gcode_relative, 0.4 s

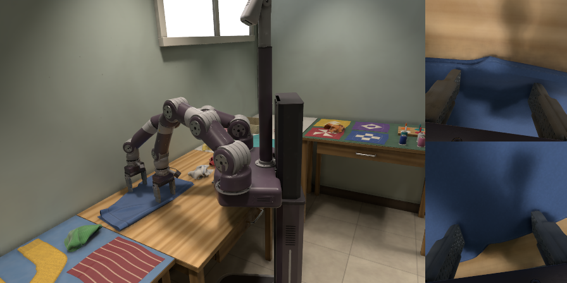R 608 -167 811, 0 0 -100, 50 87 0, 83. L 422 -67 810, 1 0 -100, 51 86 0, 84. Base. Camera -33 1093 1485, 16 -93 -32, -99 -15 -7

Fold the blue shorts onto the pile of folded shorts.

T1 G91 G1 X0.4 Y-0.5 Z-13.3
T2 G91 G1 X0.8 Y-0.9 Z-13.2
